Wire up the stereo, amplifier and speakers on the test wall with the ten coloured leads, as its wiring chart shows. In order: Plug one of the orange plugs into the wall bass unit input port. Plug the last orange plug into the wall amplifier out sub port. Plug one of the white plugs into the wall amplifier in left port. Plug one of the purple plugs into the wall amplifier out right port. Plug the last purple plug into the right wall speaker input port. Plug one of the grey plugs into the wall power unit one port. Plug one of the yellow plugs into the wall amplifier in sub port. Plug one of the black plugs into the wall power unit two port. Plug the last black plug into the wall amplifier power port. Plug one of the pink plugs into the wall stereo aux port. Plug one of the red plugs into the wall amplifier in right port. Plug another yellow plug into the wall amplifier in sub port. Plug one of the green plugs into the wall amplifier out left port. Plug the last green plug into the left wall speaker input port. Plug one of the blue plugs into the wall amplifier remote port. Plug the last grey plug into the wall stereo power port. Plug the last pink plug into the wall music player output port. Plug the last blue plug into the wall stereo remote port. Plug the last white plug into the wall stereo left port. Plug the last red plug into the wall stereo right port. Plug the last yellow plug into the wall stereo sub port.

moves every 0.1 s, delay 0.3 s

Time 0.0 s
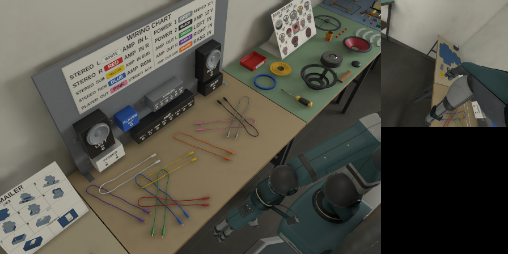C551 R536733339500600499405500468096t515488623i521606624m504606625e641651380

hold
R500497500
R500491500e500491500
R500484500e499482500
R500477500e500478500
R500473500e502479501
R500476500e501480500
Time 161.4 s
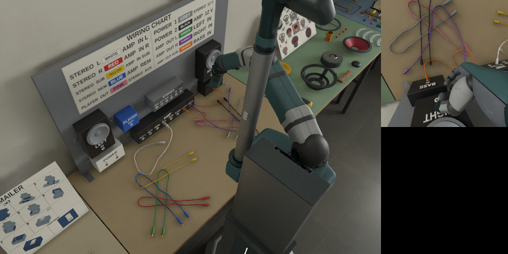C551 R533786569500550587471583452012t516527607i518565608m506544574e566683472

Rt499490501i499511500
Rt497482508i497519509
Ri498517509
Rt497490506
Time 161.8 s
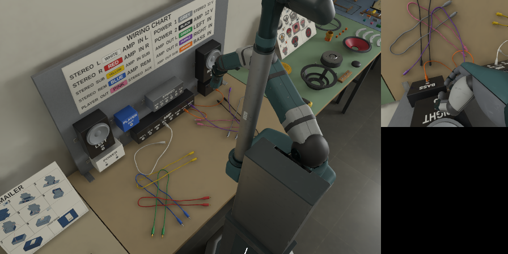C551 R533786569500550587471583452011t518529607i518565608m506544574e566683472

Rt499495503
hold
hold
Rt501500500
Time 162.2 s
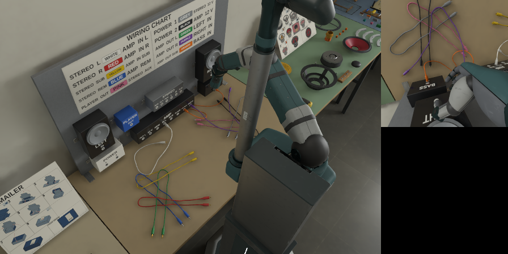C551 R533786569500550586471583452037t515512614i515584617m506544574e566683472

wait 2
R499499490500499500500t501508492i501490491
R497499480500498500500t501512491i501488491
R496499472500498500500i501490493
R496500467499497500500t501507497i501493498
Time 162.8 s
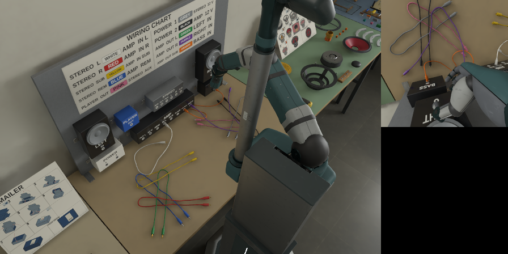C551 R533786569500550586471583452039t515509616i515584617m506544574e566683472

R495500462499496500500t501509499i501494500
R494500459500496500500i501495499
R494500458500496500500t500499499
R495500461500496500500t500503497i501491496m500500498
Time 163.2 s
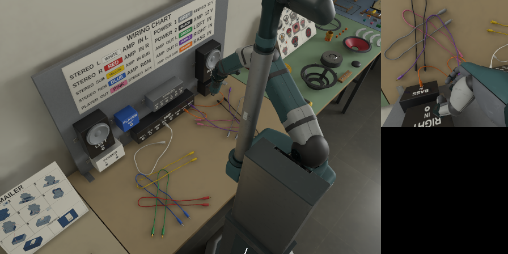C551 R531786557497550586473583451021t516521607i517571608m506544574e565675468

R495500465499496500500t501500500i500498500m499500500
R496500468499496500500t501502500m500500501
R496500471500496500500t500503500i500498500m500500501
R496500477500497500500t500501501i500501501
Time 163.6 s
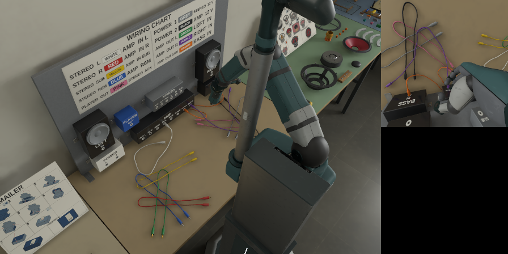C551 R529786540492550586476583450013t517526606i518565607m506544574e563666461

R498500487
R499500496
hold
hold
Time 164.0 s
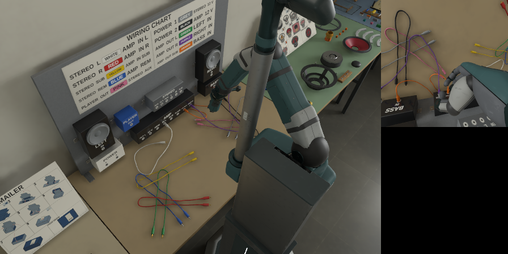C551 R527786527487550586479583448008t518530606i518563607m506544574e562661456

hold
B506500500
B517500500
B530500500
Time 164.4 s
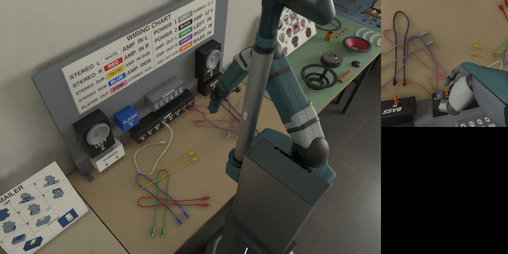C551 R527786526487550585479583448010t518529607i518565608m506544574e562661456

B540500499
B549500499
B556500500
B561500500
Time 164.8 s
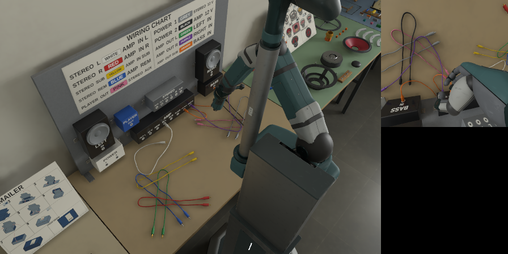C551 R533786533487550585479583448010t518529607i518565608m506544574e567661461

B563500500
B564500500
B561500500
B557500500
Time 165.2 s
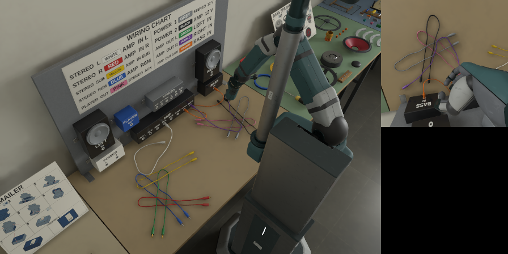C551 R551786550487550585479583448010t518529607i518565608m506544574e584661478

B549500500
B539500500
B529500500
B518500500
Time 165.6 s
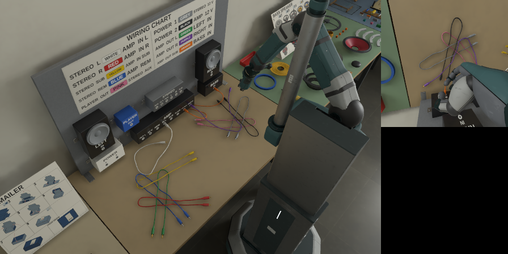C551 R570786569487551585479583448010t518529607i518565608m506544574e603661497

hold
hold
hold
hold
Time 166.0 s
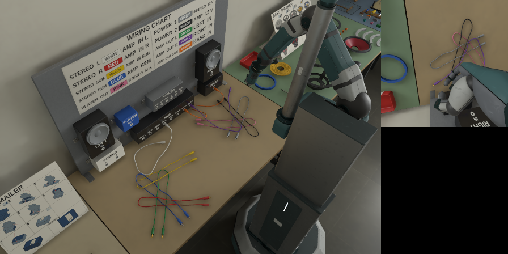C551 R578786577487551585479583448010t518529607i518565608m506544574e612661506

hold
hold
hold
R497504502500504503500
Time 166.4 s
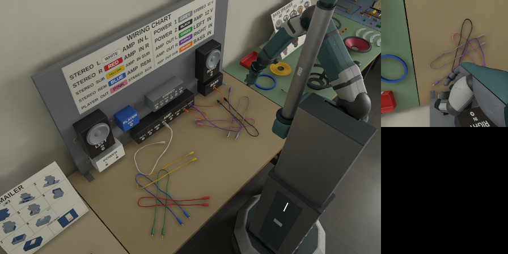C551 R578786576487550585479583448010t518529607i518565608m506544574e612661506

R495509504501509506500
R493513505501512509500
R491515506501514510500
R489518507500517513500
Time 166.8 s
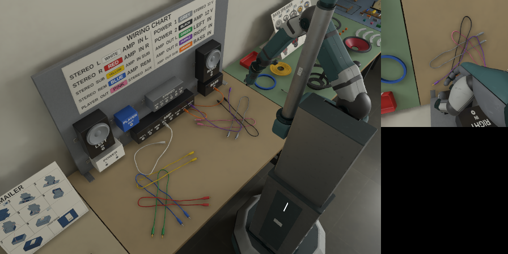C551 R577787577489550586474582449010t518529607i518565608m506544574e612661506

R488520508500519515500
R486521509500519517500
R486522509499520518500
R486522509499520519500
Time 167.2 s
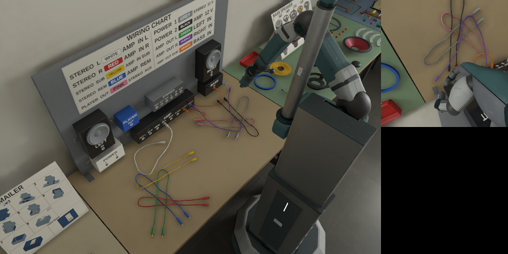C551 R573795580502549587449576459010t518529607i518565608m506544574e609668510

R486522509499519519500
R486521509498518519500
R486520508498517519500
R487519508498516519500
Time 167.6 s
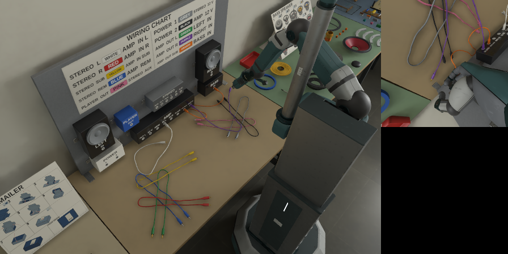C551 R568804585514552584421557478010t518529607i518565608m506544574e605679514

R489518507498515518500
R490516506498513517500
R491514506498511515500
R493512505498509513500
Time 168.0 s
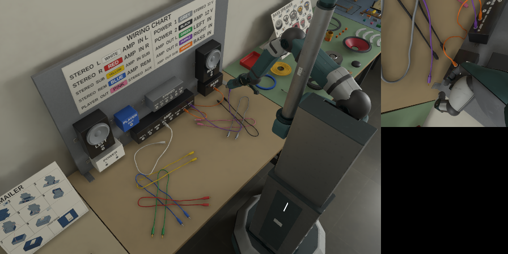C551 R563814589519560578405531499010t518529607i518565608m506544574e602690517

R494511504498508511500
R495509504498506509500
R496507503499505507500
R497504502499503506500
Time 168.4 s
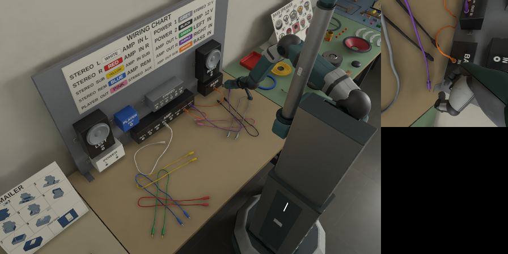C551 R560820591518567572402511515010t518529607i518565608m506544574e601699519

R498502501500502504500
R499502500500501502500
hold
hold
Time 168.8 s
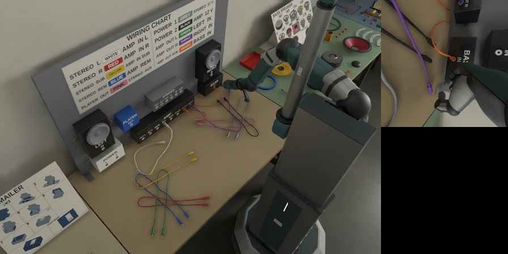C551 R558823593516570570402501521010t518529607i518565608m506544574e601704519

hold
R501508505
R502516510500501500500
R502519509
R501518505501500500500
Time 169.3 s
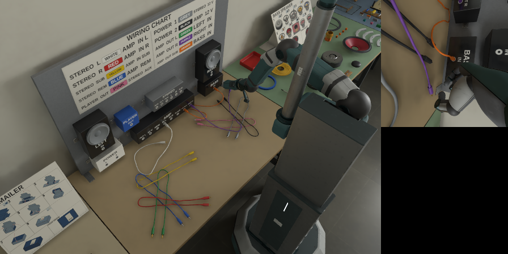C551 R558823593516570570402500522010t518529607i518565608m506544574e601705519

R500514502
R500510500500500500500
R500506499
hold
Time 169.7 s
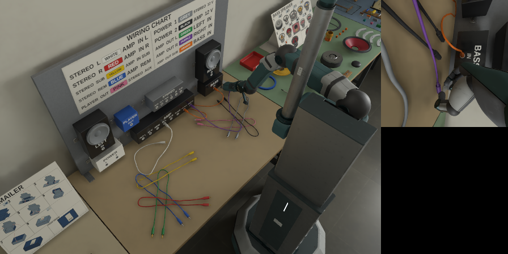C551 R559831596517570570403500523010t518529607i518565608m506544574e602714520

Rt500505500i500495500
R500501500
Ri501495500
Ri501495500
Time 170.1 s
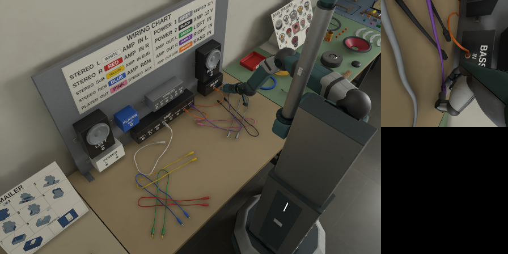C551 R559833597517570570403500523010t517529607i518565608m506544574e602717520

Ri501495500
Rt500502500i500495500
Rt501500499i500499499
Rt501504497i501495497m500500498
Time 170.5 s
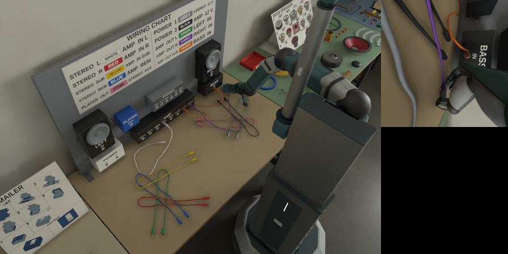C551 R559833597517570570403500523003t517534607i518560608m506544574e602717520

Rt502508495i502492495m500500497
Rt502510495i502490495m500500497
Rt501510495i502489495m500500497
R501499499t501511495m500500497
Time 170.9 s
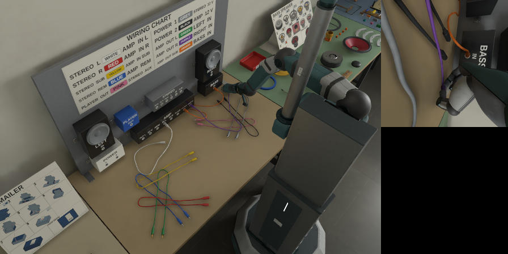C551 R559833597517570570403500523001t517534606i519557607m506544574e602717520

R501496499i501489494m500500497
R501493499m500500497
R500490500t501510495i500491494m500500497
R500487500t501506497i501494497m500500497
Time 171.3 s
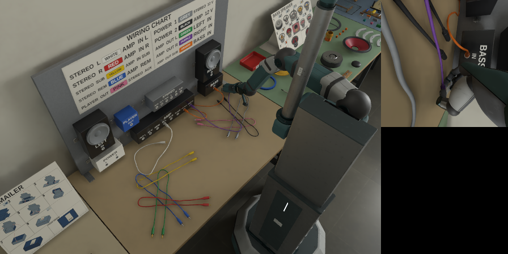C551 R559833597517570570403500523000t518535606i521556608m506544570e602716520

R500483500t501505497i501495497m500500497
R500483500m500500497
R500484500m500501498
R501488500
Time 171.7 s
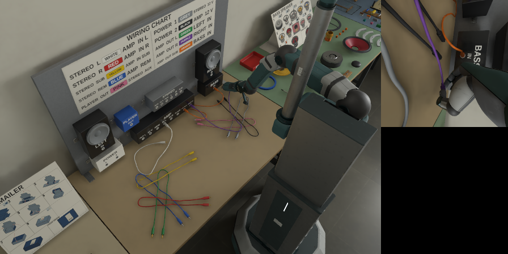C551 R559829596517570570403500523001t517534607i518556608m506544566e602712520

R501491501
R501495501
R500498500
hold
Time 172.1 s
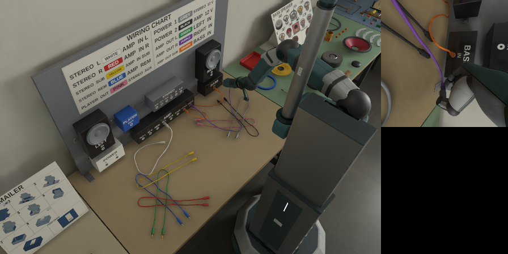C551 R559822596517570570403500523001t518534606i518556608m506544563e602706520

hold
R498496496501497496500
R495492492501493492500
R492488488501490488500
R490486486501488486500
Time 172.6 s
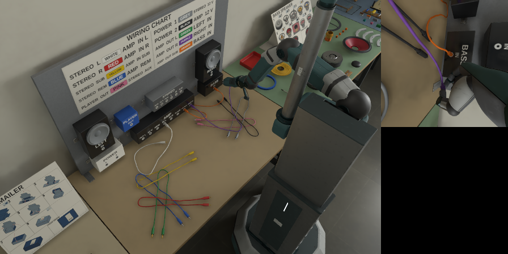C551 R559821597517570570403500523001t518534606i518556608m506545563e602705520

R489483485502485484500
R488481483502483482500
R487480481502481482500t500506497i501494496
R487480480502480482500i501494497
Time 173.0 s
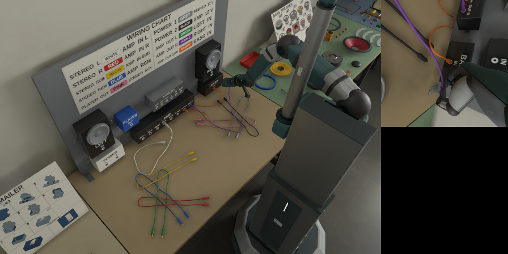C551 R556816592517566573402516509001t518534606i518556608m506545563e600698517

R487479480502480482500t500507497i501493496
R487479481501479482500t501508496i502492495
R489481482501480484500t501509496i502491495
R490482483501482486500t501510495i502490494
